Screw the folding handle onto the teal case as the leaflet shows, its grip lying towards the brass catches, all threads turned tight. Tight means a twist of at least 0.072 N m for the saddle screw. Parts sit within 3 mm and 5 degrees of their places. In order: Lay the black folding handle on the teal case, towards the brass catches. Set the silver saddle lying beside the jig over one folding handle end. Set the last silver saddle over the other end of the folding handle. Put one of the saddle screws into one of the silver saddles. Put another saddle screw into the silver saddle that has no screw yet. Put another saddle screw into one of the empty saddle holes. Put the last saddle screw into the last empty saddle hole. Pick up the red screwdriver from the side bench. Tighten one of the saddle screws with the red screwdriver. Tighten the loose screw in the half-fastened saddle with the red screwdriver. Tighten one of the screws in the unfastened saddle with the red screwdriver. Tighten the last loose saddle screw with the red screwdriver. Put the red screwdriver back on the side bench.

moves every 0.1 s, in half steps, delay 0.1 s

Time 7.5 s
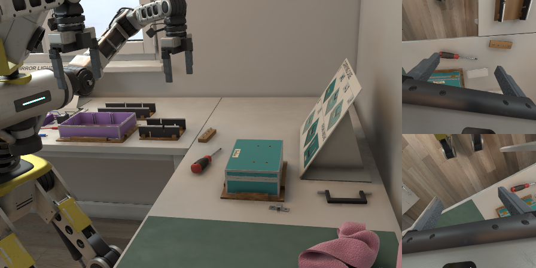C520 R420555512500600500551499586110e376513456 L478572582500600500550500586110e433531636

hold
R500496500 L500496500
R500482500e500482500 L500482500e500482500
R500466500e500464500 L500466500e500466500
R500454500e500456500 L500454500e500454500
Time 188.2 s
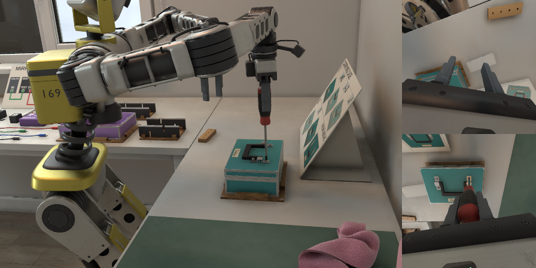C520 R535579509502600499486499401029e502530446 L503589579500600500569500572052e472533644

R500504500502620500500e496486500
R500504502502620500500
R500504502502620500500
R500504502502612500500
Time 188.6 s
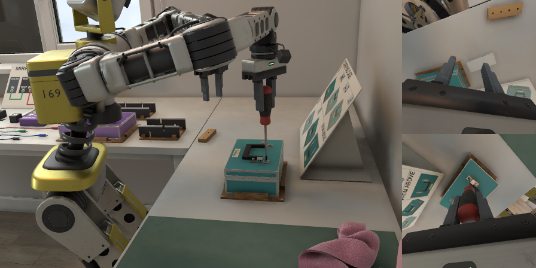C520 R535579509501600499415500448029e501527446 L503589579500600500569500572052e472533644

R500504500502570500500
R500504500500526500500
hold
hold
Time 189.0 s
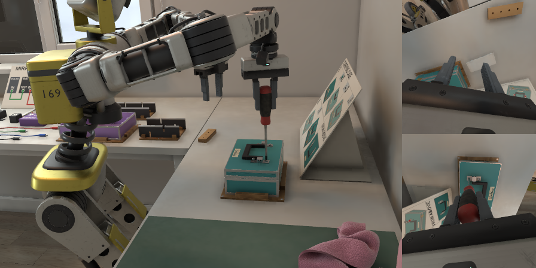C520 R535579509501600498400501498029e501526447 L503589579500600500569500572052e472533644

R500496500502452500500
R500490500502404500500
R500490502500384500500
R500496500500382500500
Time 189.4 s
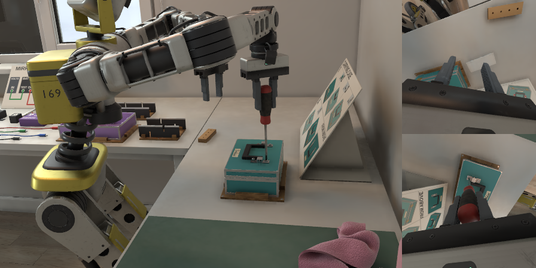C520 R535578509501600499407501464029e501527446 L504589579500600500569500572052e472533644

R500500500500382500500e502508498
R500500498500382500500
R498498500500382500500
R500500500500382500500
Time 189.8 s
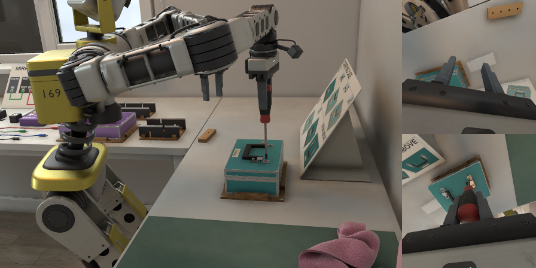C520 R535578509501600500468501405029e501529445 L504589579500600500569500572052e472533644

R500500500500382500500
R500500500500384500500
R500500500500384500500
R500498500500382500500
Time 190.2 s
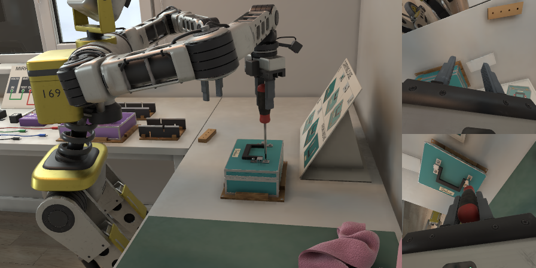C520 R535578509501600501553501415029e502532445 L504589579500600500569500572052e472533644

R500500500500382500500e500506498
R500500500500382500500
R502500498500382500500
R500500500500382500500
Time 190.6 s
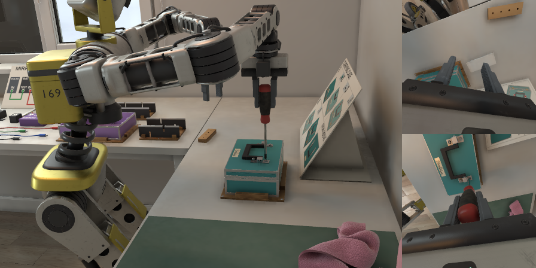C520 R535578509500600502599501486029e502533445 L504589579500600500569500572052e472533644

R500500500500382500500
R500500500500382500500
R500498500500382500500
R500498502500382500500e502498506
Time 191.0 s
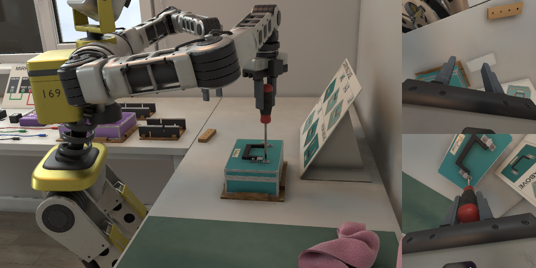C520 R535578509499600501574500567029e503536446 L504589579500600500569500572052e472533644

R500502500500382500500
R500506500500390500500
R500510500500430500500
R500510500500482500500
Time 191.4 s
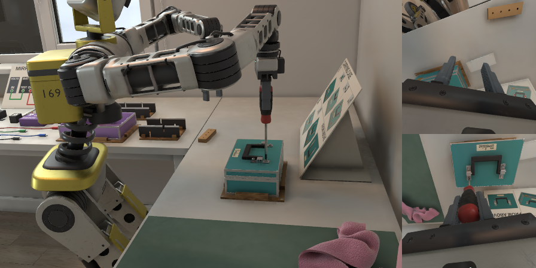C520 R535578509499600500497500600029e503537446 L504589579500600500569500572052e472533644

R500508500500540500500
R500504500500586500500
R500504500500606500500
R500504500500610500500
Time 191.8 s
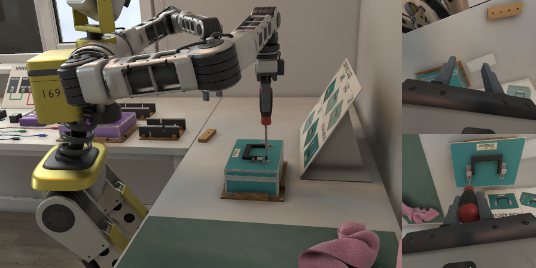C520 R535579509499600500508500600029e503537446 L503589579500600500569500572052e472533644

R500504500502610500500
R500504500502610500500
R498504500500610500500e498490498
R498504500500610500500
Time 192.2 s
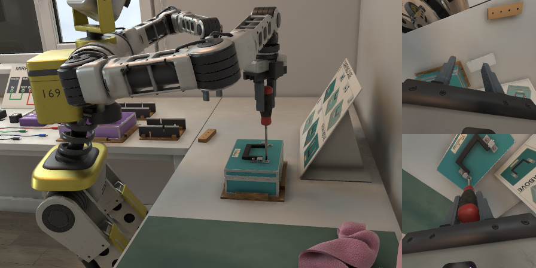C520 R535579509499600501583500556029e503536446 L503589579500600500569500572052e472533644

R498504500502610500500
R500504500502610502500
R500504500502610502500
R498504502502610502500
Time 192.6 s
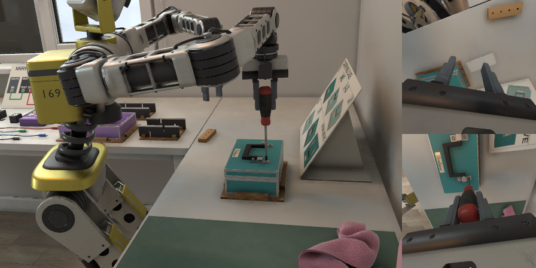C520 R535579509501600501598500479029e502534445 L503589579500600500569500572052e472533644

R498504502502610500500
R498504502502610500500e498488500
R500504502502610502500
R500504502502604502500
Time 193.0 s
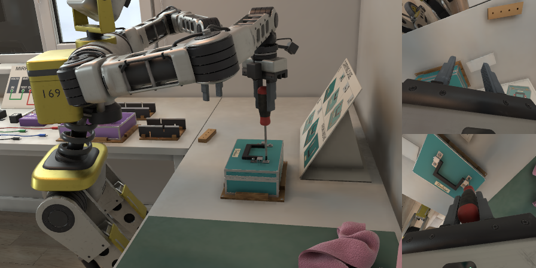C520 R535579509502600500553499415029e502532445 L503589579500600500569500572052e472533644

R500504502502568500500
hold
hold
hold
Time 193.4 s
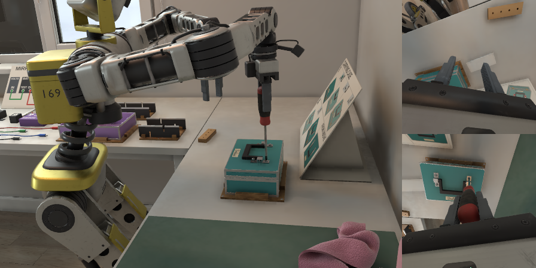C520 R535579509502600500508499400029e502531445 L503589579500600500569500572052e472533644

R500502500502490502500
R500500500502480502500
R500492500502484502500
R498484502502490500500
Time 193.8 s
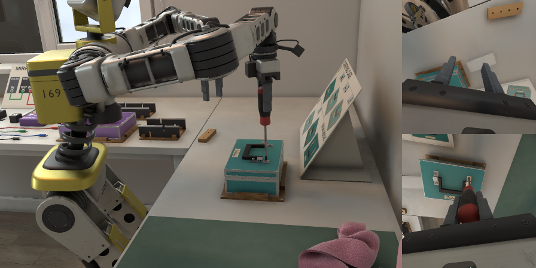C520 R535579509501600500515500401029e502531445 L504589579500600500569500572052e472533644

R496482502500472500500
R494488500500446500500
R494494502500422500500
R494498500498404500500
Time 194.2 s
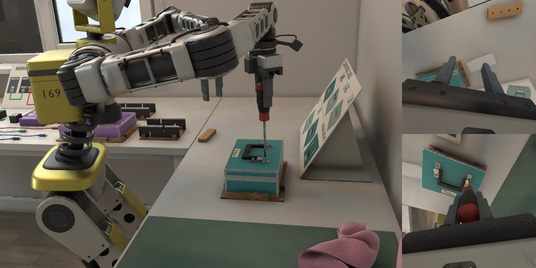C520 R535577509501600500532500405029e502531445 L504589579500600500569500572052e472533644

R494498502498396500500
R494498502498394500500
R492500502498394500500
R492500502500394500500e500502498
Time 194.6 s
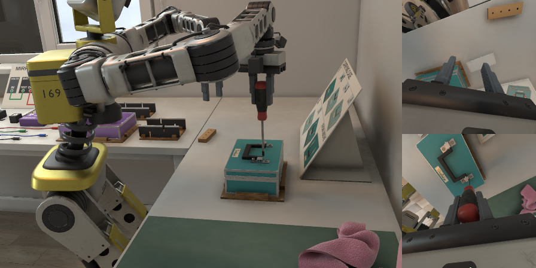C520 R533576510501600500591499458029e502533445 L504589579500600500569500572052e472533644

R492498500500394502500
R492498500498394500500
R492498502498394500500
R492498502500394502500
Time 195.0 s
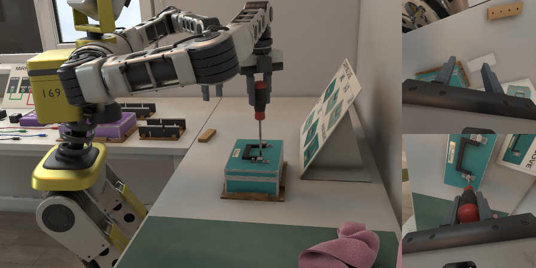C520 R531576510501600500594499535029e502534445 L504589579500600500569500572052e472533644

R492498502500394502500
R492500500498394500500
R492498502498394500500
R492498502500394502500
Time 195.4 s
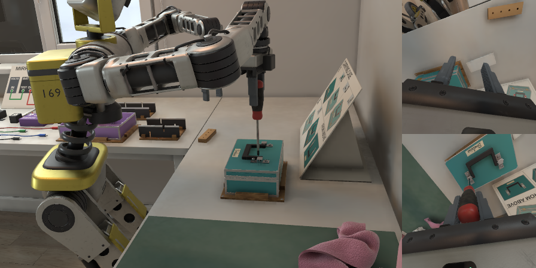C520 R530576510500600500541500591029e503536445 L504589579500600500569500572052e472533644

R492498502500394502500e496482498
R494498502500396500500e496480498
R494498502500402500500
R494500500500414502500
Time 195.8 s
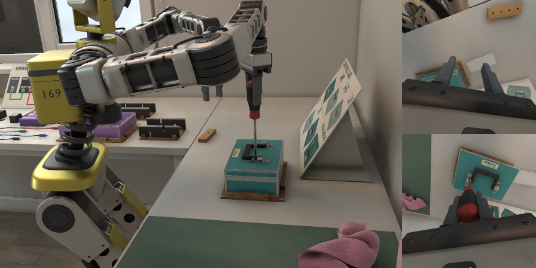C520 R528575511500600500465500593029e502534445 L504589579500600500569500572052e472533644

R496500500500446500500
hold
hold
hold
